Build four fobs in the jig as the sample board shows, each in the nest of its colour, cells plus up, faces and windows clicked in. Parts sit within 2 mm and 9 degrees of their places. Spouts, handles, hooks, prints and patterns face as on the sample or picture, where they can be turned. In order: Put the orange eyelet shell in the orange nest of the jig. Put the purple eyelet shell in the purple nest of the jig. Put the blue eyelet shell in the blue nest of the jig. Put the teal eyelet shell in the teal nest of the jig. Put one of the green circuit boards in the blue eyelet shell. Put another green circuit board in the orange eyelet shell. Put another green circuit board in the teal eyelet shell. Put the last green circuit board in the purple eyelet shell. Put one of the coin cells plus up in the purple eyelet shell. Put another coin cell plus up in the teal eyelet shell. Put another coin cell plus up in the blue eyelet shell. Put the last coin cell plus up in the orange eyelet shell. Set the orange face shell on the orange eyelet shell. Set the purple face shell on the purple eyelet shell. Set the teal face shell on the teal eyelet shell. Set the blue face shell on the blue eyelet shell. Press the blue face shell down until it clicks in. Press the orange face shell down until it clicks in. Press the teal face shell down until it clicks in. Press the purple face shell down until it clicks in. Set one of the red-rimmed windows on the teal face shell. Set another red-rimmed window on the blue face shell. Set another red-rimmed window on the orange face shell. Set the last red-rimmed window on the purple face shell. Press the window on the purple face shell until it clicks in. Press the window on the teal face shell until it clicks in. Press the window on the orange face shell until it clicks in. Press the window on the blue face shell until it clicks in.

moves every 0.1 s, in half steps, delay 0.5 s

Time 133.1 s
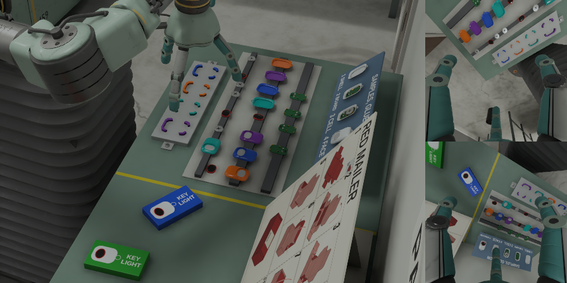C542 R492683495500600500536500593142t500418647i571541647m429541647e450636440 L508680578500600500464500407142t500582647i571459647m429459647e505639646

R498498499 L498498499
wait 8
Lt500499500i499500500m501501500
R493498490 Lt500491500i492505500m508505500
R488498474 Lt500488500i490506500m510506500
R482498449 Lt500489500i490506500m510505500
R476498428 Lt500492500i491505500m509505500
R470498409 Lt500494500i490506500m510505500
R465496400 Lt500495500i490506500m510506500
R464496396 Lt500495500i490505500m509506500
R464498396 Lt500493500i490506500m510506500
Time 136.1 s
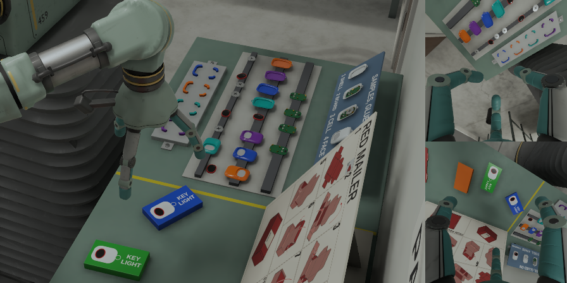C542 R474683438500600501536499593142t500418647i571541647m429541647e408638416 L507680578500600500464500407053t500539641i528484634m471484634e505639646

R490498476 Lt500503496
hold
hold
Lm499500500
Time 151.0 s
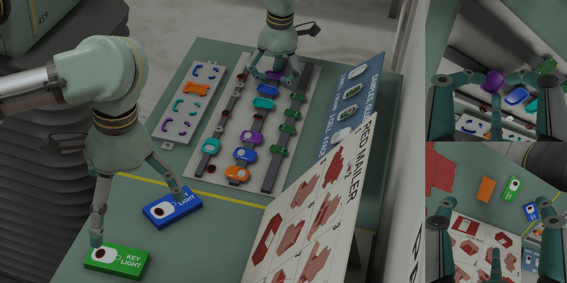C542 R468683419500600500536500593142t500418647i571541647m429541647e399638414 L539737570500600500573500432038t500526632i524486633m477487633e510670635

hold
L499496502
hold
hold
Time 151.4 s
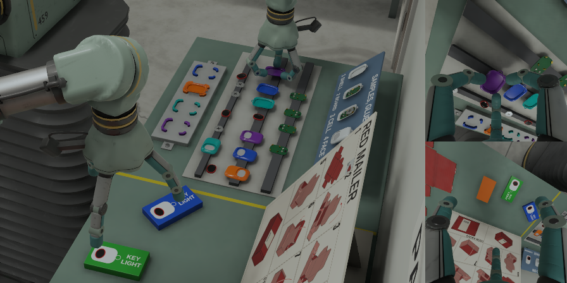C542 R468683419500600500536500593142t500418647i571541647m429541647e399638414 L539734571501600500573500432038t500526632i524486633m477487633e510668635

L486490490501502502500
L470484476
L441484451
L416486431500502500500
L395492415
L383494406500502500500
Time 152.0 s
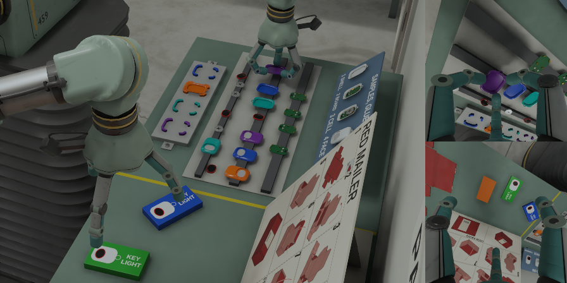C542 R468683419500600500536500593142t500418647i571541647m429541647e399638414 L538733570500600500573500432038t500526632i524486633m477487633e511668635

L378498401500502500500e516530409
L375498400500504500500
L375502400
L378502401
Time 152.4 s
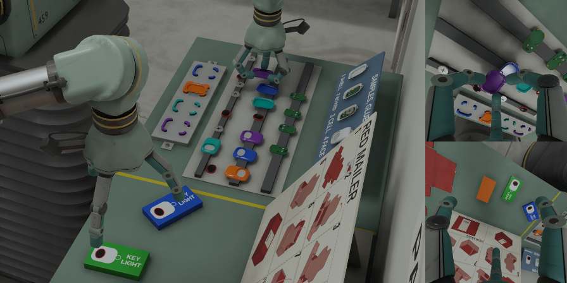C542 R468683419500600500536500593142t500418647i571541647m429541647e399638414 L526731560500600500572500431038t500526632i524486633m477487633e513668629

L383506406498502501500
L392508414
L415512434498502501500
L440514455t500498499i496501498m504501498
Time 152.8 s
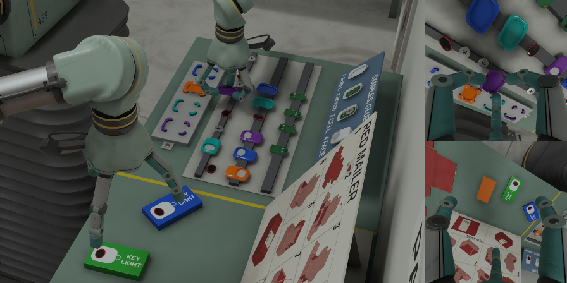C542 R468683419500600500536500593142t500418647i571541647m429541647e399638414 L505731542500600501571500430038t500526632i524486633m477487633e515673611

L468518476
L485520492
L496516499
L501512502
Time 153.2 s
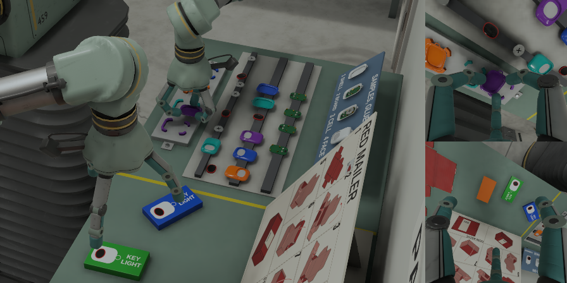C542 R468683419500600500536500593142t500418647i571541647m429541647e399638414 L486732526500600500571500429038t500526632i524486633m477487633e514677591

hold
hold
L499498502
hold
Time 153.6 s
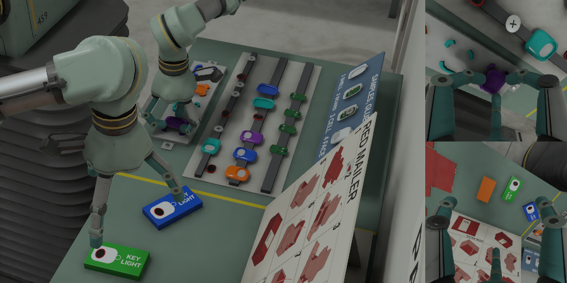C542 R468683419500600500536500593142t500418647i571541647m429541647e399638414 L482736523500600500570500429038t500526632i524486633m477487632e512680587

hold
Lt500499500i498500499m502500499
Lt500501500i499500500m501500500
Lt500502500i501499500m499499500
Lt500503500i503499500m497499500
Lt500504500i504498501m496498500
Lt500504500i503498500
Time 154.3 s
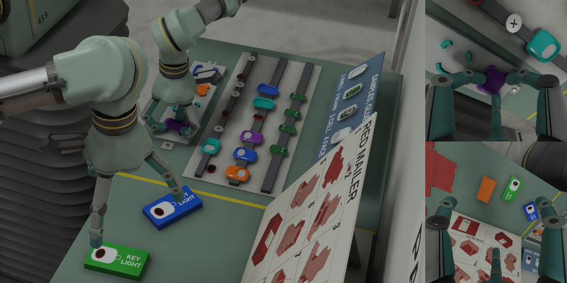C542 R468683419500600500536500593142t500418647i571541647m429541647e399638414 L482737523500600500570500429038t500526632i524486633m477487632e512681587

Li502499500m498498500
hold
L499496502t500501501
L499492502
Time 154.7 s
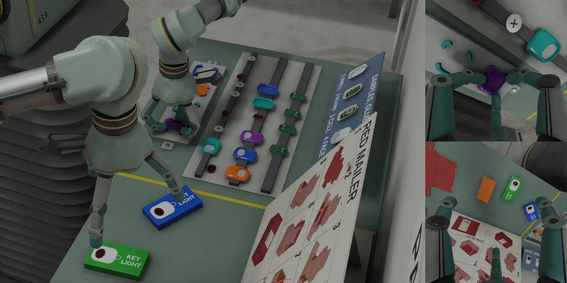C542 R468683419500600500536500593142t500418647i571541647m429541647e399638414 L482737523500600500570500429042t500529633i526485633m475486633e512681587

L499486502
L499480502
L506478506500502500500
L517476514
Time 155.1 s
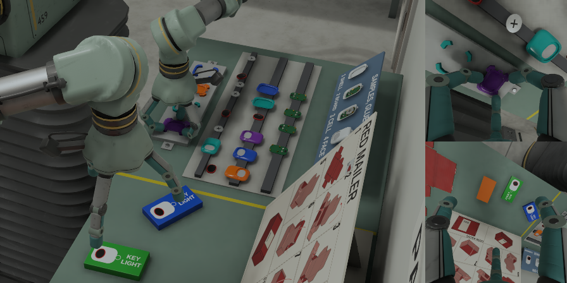C542 R468683419500600500536500593142t500418647i571541647m429541647e399638414 L482737523500600500570500429048t500532633i528484633m473484633e512681587

L538480528500504500500
L562482544500506500500
L585486560500510500500
L599488570500512500500e510478593
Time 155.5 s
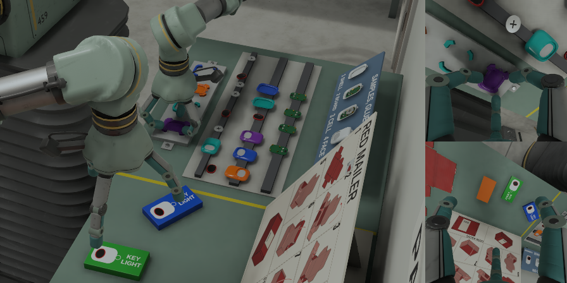C542 R468683419500600500536500593142t500418647i571541647m429541647e399638414 L482734523500600500570500429048t500532633i528484633m472484633e513679587

L606492574500512500500
L609494576500512500500
L609496576500512500500
L609498576500512500500
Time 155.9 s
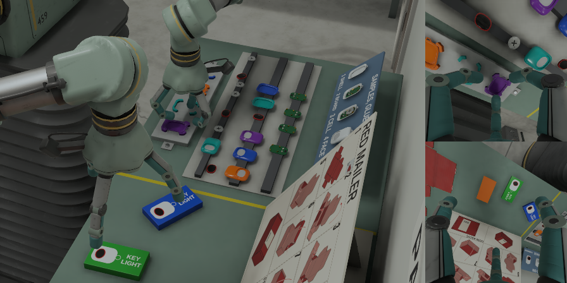C542 R468683419500600500536500593142t500418647i571541647m429541647e399638414 L492731530500600500568500426048t500532633i528484633m472484633e515675596

L606500574499512498500
L601502570499510498500
L585506560499508498500
L562512546500506500500
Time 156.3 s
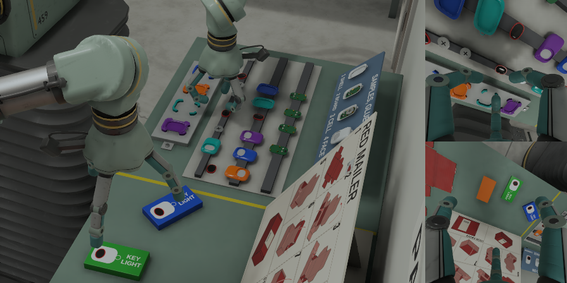C542 R468683419500600500536500593142t500418647i571541647m429541647e399638414 L511731542499600500562500421048t500532633i528484633m472484633e515671612

L538512530
L519508515
hold
L499498502499502498500
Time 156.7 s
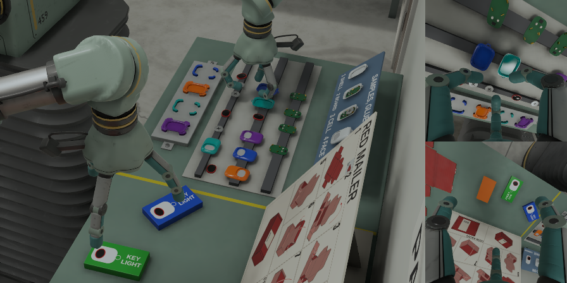C542 R468683419500600500536500593142t500418647i571541647m429541647e399638414 L528731554500600500557500418048t500532633i528484633m472484633e514667623

L496498501
hold
hold
L498504501500496500500
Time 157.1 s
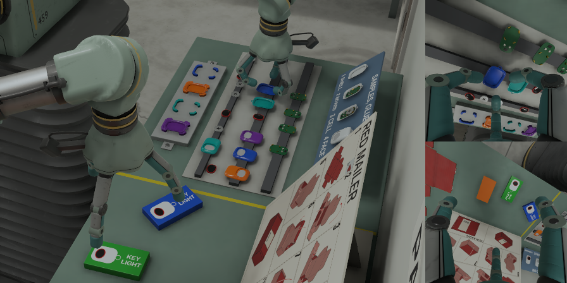C542 R468683419500600500536500593142t500418647i571541647m429541647e399638414 L534733558499600500556500417048t500532633i528484633m472484633e514668625

L496510501500494500500
L496516501500494500500
L499516502
L499514502
